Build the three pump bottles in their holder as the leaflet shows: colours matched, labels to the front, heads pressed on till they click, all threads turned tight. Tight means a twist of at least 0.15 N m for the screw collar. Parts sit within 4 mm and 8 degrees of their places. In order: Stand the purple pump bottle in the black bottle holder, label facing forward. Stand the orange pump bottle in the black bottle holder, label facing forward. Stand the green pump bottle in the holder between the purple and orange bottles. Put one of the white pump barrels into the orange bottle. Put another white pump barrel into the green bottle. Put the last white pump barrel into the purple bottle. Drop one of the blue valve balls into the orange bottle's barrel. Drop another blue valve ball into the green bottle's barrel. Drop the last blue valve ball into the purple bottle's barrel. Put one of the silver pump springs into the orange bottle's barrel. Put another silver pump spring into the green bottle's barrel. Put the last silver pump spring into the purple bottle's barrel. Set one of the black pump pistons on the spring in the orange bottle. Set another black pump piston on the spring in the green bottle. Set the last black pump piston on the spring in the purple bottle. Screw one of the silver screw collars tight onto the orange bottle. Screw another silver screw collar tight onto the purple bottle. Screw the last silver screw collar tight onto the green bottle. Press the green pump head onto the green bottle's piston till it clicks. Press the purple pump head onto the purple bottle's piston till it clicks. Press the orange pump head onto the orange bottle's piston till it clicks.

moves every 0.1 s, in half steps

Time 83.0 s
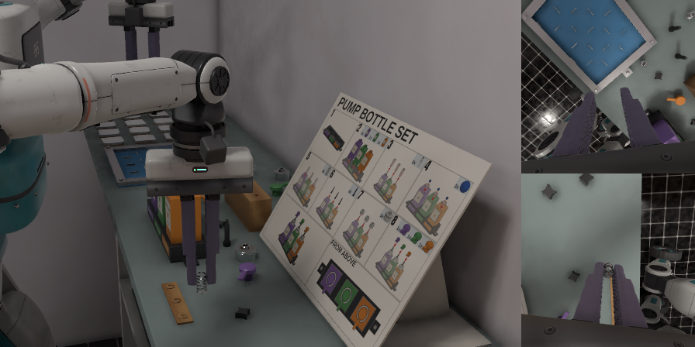C520 R481606440500600499401500486013e436536379 L438576595500600500597500475035e382534640

R483456592
R481460594
R481462594
R481464594
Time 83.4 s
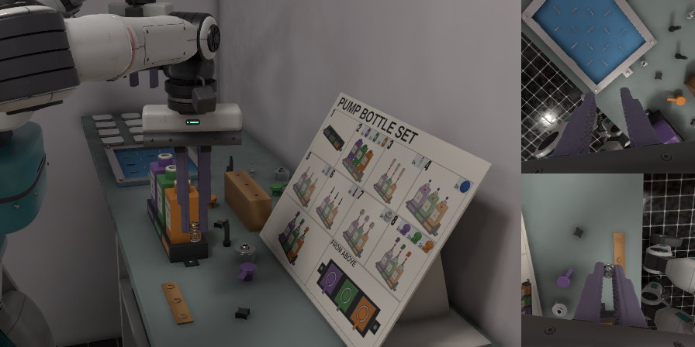C520 R477597461500600499401500486013e448527390 L438576595500600500597500475035e382534640

R481464594e545454566
R481466594e540452571
R482468596
R482472596
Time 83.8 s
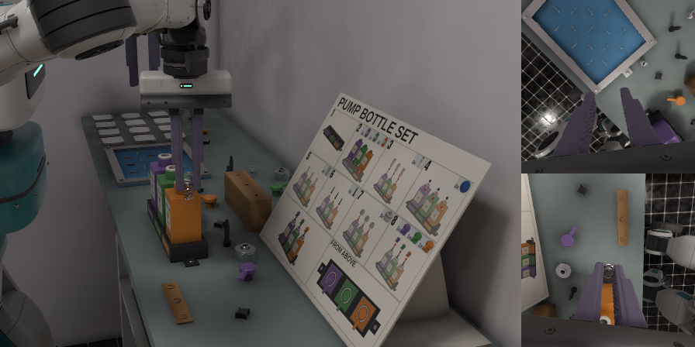C520 R474591479500600499401500486013e458517406 L438576595500600500597500475035e382534640

R482474596
R481478592
R483484585e517476578
R486494568
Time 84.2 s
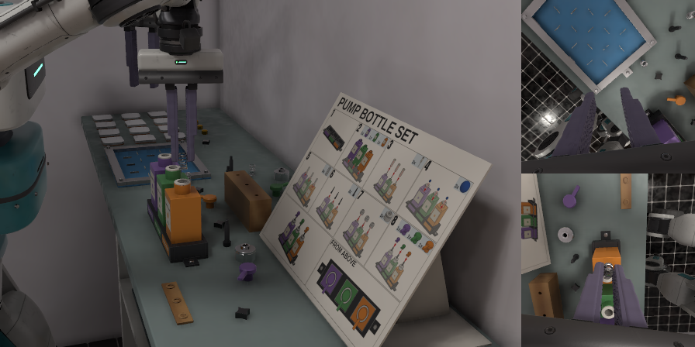C520 R469586499500600499401500486013e464511425 L438576595500600500597500475035e382534640

R492504547
R497512523
R499516506
R500514498
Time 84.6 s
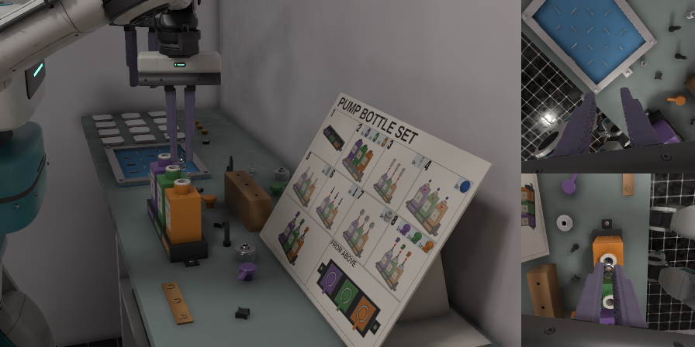C520 R468588506500600500401500486013e465511432 L438576595500600500597500475035e382534640

R500510498
R500506500
hold
hold
hold
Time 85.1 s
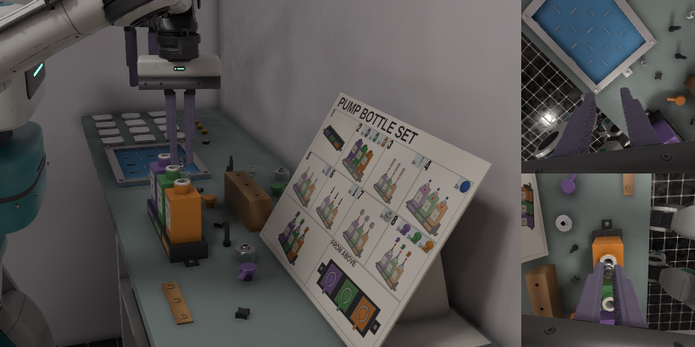C520 R468589506500600500401500486013e465512431 L438576595500600500597500475035e382534640

R500512500
R500522500
R500524500
R500518500
